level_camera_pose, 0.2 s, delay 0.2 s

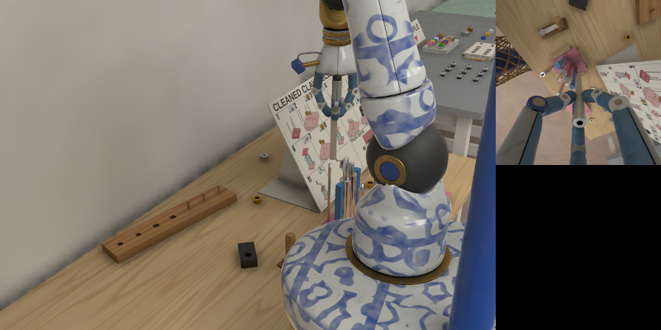R 161 472 1071, -1 100 -1, 10 1 99, 8, tips 0 -12 146, 12 7 146, -9 5 146. Base. Camera 785, -2 48 87, 100 5 0
R540618518499600499510501599008t500500500i500500500m500500500 B500500500

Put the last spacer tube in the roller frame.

R538619517499600500511500599000t500512494i484490490m514492491
